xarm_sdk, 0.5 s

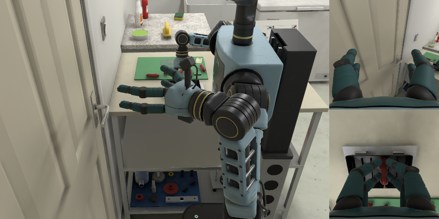R 221 -400 58, -1 21 -98, 100 4 0, 6, tips 19 -12 131, 19 11 131, -19 11 131, -19 -12 131. L 327 338 473, 78 -62 -7, -63 -78 -5, 112, tips 19 66 131, 19 -66 131, -19 -66 131, -19 66 131. Base. Camera 271 927 817, 2 -82 -57, -100 -2 -1
right.set_servo_cartesian([221.3, -400.3, 58.0, -179.9, -12.0, 92.1])
right.set_gripper_position(49)
right.move_thumb(18.6, -11.7, 131.4)
right.move_index(18.6, 10.9, 130.9)
right.move_middle(-18.6, 10.8, 131.3)
right.move_ring(-18.6, -11.6, 131.2)
left.set_servo_cartesian([326.7, 337.9, 473.0, -145.0, -85.0, -73.7])
left.set_gripper_position(850)
left.move_thumb(18.6, 66.1, 131.0)
left.move_index(18.6, -66.1, 131.0)
left.move_middle(-18.6, -66.1, 131.0)
left.move_ring(-18.6, 66.2, 131.0)
base.move(0.0, 0.0, 0.0)

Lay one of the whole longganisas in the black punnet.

right.set_servo_cartesian([221.2, -399.6, 54.6, -180.1, -12.0, 92.1])
right.set_gripper_position(177)
right.move_thumb(18.6, -19.6, 131.3)
right.move_index(18.6, 19.9, 130.9)
right.move_middle(-18.6, 20.3, 129.9)
right.move_ring(-18.6, -20.4, 130.1)
left.set_servo_cartesian([326.6, 337.8, 473.1, -144.9, -85.1, -73.8])
